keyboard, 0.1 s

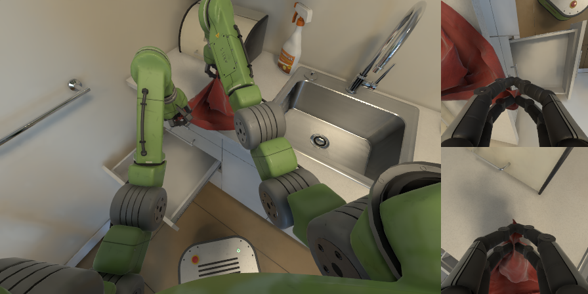R -11 435 638, 0 91 41, 100 0 0, 0, tips 19 -4 147, 18 6 148, -18 6 147, -18 -10 147. L -142 476 427, 2 96 29, -71 22 -67, 0, tips 18 3 147, 18 -5 148, -18 -6 147, -18 8 147. Camera 1465, 0 84 54, 100 0 0

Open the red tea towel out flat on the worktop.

R> d1 r2 L> d2 r2
